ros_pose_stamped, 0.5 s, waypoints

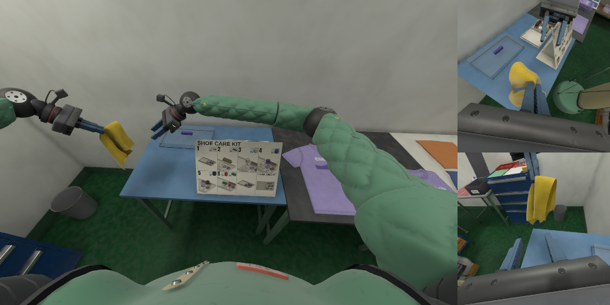R 644 326 335, -27 81 -53, 95 32 0, 45. L 615 517 372, 23 -67 -71, -95 -32 0, 3. Base. Head 0 48. Camera 141 8 774, 66 0 -75, 0 -100 1
right_pose: {position: {x: 0.6436, y: 0.3262, z: 0.3345}, orientation: {x: -0.511, y: -0.708, z: -0.284, w: 0.396}}
right_gripper: {position: 0.0449}
left_pose: {position: {x: 0.6154, y: 0.5172, z: 0.3721}, orientation: {x: 0.748, y: -0.541, z: 0.312, w: 0.223}}
left_gripper: {position: 0.0025}
base: {forward: 0.0000, left: 0.0000, turn_left: 0.000}
head: {pan: -0.002, tilt: 0.839}

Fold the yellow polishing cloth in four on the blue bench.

right_pose: {position: {x: 0.6402, y: 0.3358, z: 0.3378}, orientation: {x: -0.495, y: -0.710, z: -0.285, w: 0.412}}
left_pose: {position: {x: 0.6134, y: 0.5180, z: 0.3800}, orientation: {x: 0.726, y: -0.571, z: 0.303, w: 0.237}}
left_gripper: {position: 0.0055}
base: {forward: 0.0001, left: 0.0003, turn_left: 0.000}
